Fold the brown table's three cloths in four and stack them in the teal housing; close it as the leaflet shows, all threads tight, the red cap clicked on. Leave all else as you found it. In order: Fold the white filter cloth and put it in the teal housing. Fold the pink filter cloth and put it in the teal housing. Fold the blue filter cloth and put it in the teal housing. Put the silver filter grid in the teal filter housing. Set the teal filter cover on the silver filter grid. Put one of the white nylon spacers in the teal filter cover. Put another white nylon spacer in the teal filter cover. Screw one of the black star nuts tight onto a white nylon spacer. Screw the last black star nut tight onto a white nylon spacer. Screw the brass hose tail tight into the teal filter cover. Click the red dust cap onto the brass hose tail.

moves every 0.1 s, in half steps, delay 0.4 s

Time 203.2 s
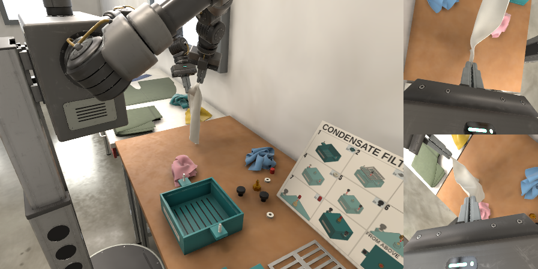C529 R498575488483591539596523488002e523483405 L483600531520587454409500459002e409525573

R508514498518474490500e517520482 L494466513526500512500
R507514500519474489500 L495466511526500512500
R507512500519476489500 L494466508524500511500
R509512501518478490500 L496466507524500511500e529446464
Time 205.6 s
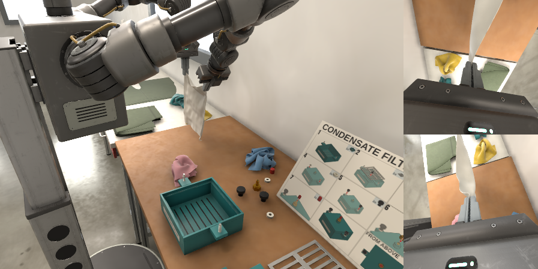C529 R503582488474576559591500540002e534497394 L480582538500600500409500459002e424495557

hold
hold
hold
hold
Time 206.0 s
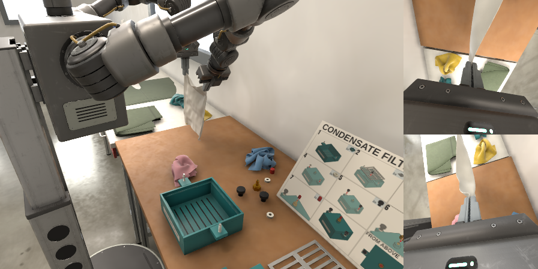C529 R503582488474576559591500540002e534497394 L480582538500600500409500459002e424495557

hold
hold
hold
hold
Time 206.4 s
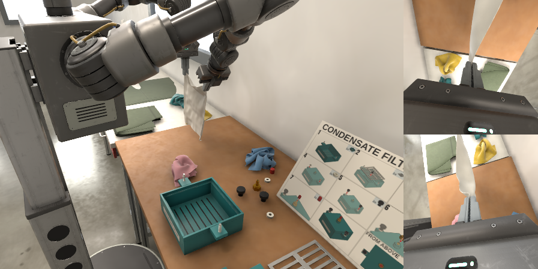C529 R503582488474576559591500540002e534497394 L480582538500600500409500459002e424495557

R495506497500500493500 L497506498503500495500
R490512493500500486500e499500509 L491512496506500487500
R482520488501502477500e498502513 L481520492509500479500
R477524485500502471500e493498524 L477522492511500476500
R478524483499502468500e485488538 L476524489512500472500
R481524485500502467500e480484549 L478526490512502472500
R487528487501502469500e479488553 L486528493510502473500
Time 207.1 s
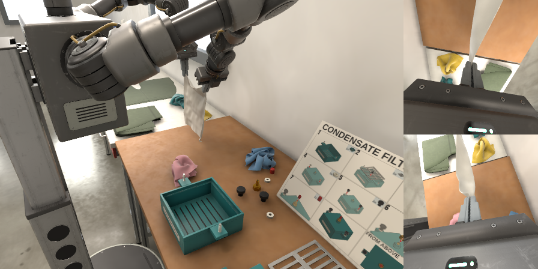C529 R502584487479578559591494540002e534497395 L479584538505600503409506460002e422496558

R496532492500502474500e483500551 L494532498510500478500
R512538501501500484500e498520532 L509538504
R523544508500500493500e519548508 L522542510503500495500
R536544511e529564488 L533542512
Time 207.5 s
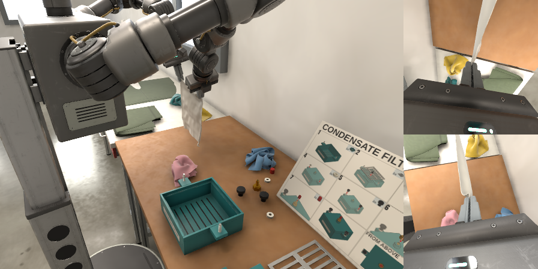C529 R497589484497580560589474539002e532496401 L475589536524597510411526461002e415499564

R537542513e527562484 L539542514
R538538515 L538538515
R535536516 L537536517
R535536516 L536536519
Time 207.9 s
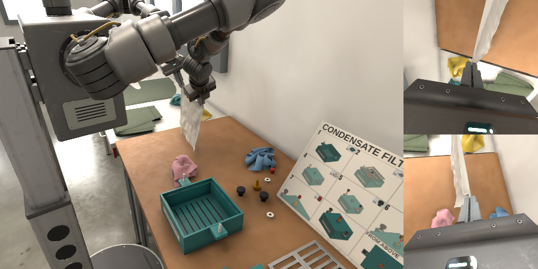C529 R500596485505580560586465538002e531499408 L477596537531594514414534462002e416505566

R537536517 L537538517
R539538516 L538538515
R541538515e512546489 L539536516
R539536516e512556489 L539536516
